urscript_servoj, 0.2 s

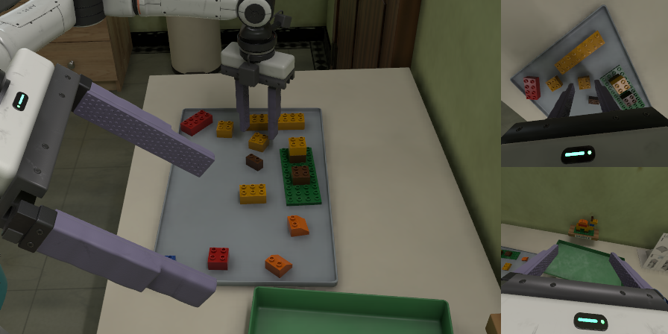R joints 136 35 -84 116 -92 87 -106, 458 -74 439, 77 14 -62, 17 -98 0, 128. L joints 82 78 -86 76 89 -86 68, 430 571 50, 0 0 -100, 94 -34 0, 50. Torso joints 295. Base. Camera 551 -408 774, -11 76 -64, 99 12 -3
servoj([2.3655, 0.6050, -1.4585, 2.0164, -1.5983, 1.5205, -1.8458]) # right
rq_move(0) # right
servoj([1.4292, 1.3673, -1.4929, 1.3325, 1.5580, -1.5069, 1.1879]) # left
rq_move(155) # left
set_torso([0.295])
set_base([0.000, 0.000, 0.0000])

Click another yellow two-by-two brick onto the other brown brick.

servoj([1.4032, 1.3636, -1.4993, 1.3277, 1.5601, -1.4745, 1.1881]) # left
set_base([0.000, 0.000, 0.0002])
